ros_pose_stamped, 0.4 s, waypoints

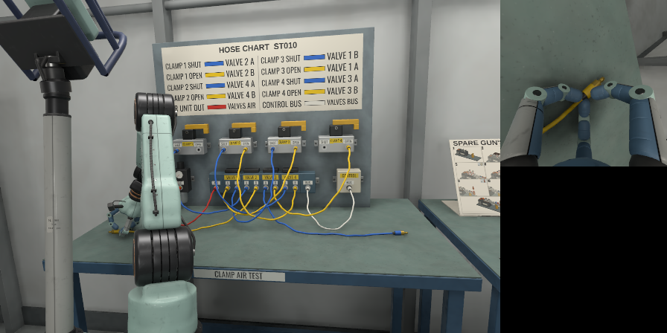R 400 358 5, -3 50 -86, 84 48 25, 12, tips 0 -11 132, 18 10 131, -8 6 132. Base. Camera -699 -310 463, 97 16 -19, 15 -99 -4
pose: {position: {x: 0.3999, y: 0.3584, z: 0.0053}, orientation: {x: -0.458, y: -0.850, z: -0.222, w: 0.137}}
gripper: {position: 0.0116}
thumb: {thumb_x: 0.0000, thumb_y: -0.0109, thumb_z: 0.1318}
index: {index_x: 0.0175, index_y: 0.0099, index_z: 0.1306}
middle: {middle_x: -0.0084, middle_y: 0.0059, middle_z: 0.1324}
base: {forward: 0.0000, left: 0.0000, turn_left: 0.000}

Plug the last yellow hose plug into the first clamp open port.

pose: {position: {x: 0.4009, y: 0.3525, z: 0.0443}, orientation: {x: -0.457, y: -0.850, z: -0.223, w: 0.136}}
gripper: {position: 0.0000}
thumb: {thumb_x: 0.0000, thumb_y: -0.0081, thumb_z: 0.1303}
index: {index_x: 0.0144, index_y: 0.0083, index_z: 0.1297}
middle: {middle_x: -0.0046, middle_y: 0.0030, middle_z: 0.1291}
base: {forward: 0.0001, left: 0.0001, turn_left: 0.000}
